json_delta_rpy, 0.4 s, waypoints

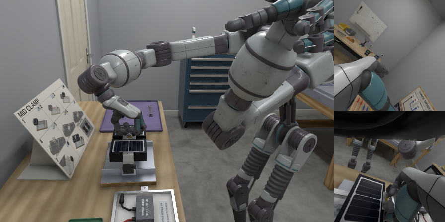R 736 8 135, -1 1 -100, -83 56 1, 4, tips 24 40 133, 26 76 135, 8 54 92. L 636 526 579, 97 7 -24, 7 -100 -1, 119, tips 21 14 152, 30 -130 154, 6 -130 154. Base. Camera 941 859 612, -36 -85 -39, -93 38 3

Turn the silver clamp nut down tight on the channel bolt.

{"right": {"position": {"x": -0.4, "y": 0.4, "z": -0.2}, "rotation": {"roll": -0.3, "pitch": -0.1, "yaw": -11.8}, "grip": 0.00, "thumb": {"thumb_x": 0.0, "thumb_y": 4.0, "thumb_z": 0.0}, "index": {"index_x": 1.0, "index_y": -5.0, "index_z": 0.0}, "middle": {"middle_x": -0.3, "middle_y": 0.1, "middle_z": -0.6}}, "left": {"position": {"x": 0.3, "y": 0.4, "z": 0.3}, "rotation": {"roll": -0.2, "pitch": -0.4, "yaw": 0.0}, "thumb": {"thumb_x": -0.1, "thumb_y": -0.1, "thumb_z": 0.0}, "index": {"index_x": 0.0, "index_y": 0.1, "index_z": 0.0}, "middle": {"middle_x": 0.0, "middle_y": 0.1, "middle_z": 0.0}}, "base": {"forward": 0.0, "left": -0.3, "turn_left": 0.0}}
